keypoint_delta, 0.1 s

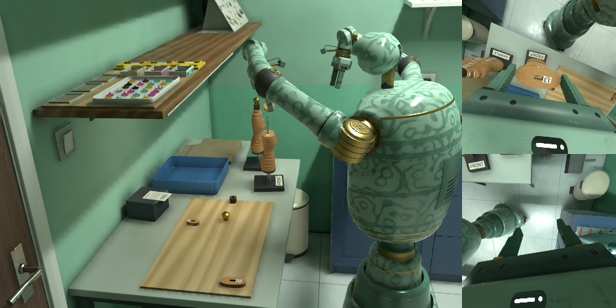R 434 521 2022, -23 97 -10, -8 9 99, 70. L 122 503 1700, 25 97 -2, -4 -1 -100, 89. Base. Camera 843, -2 38 93, 100 5 0

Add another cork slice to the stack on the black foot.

R500500499 L498521500498501505501500496 B500500500
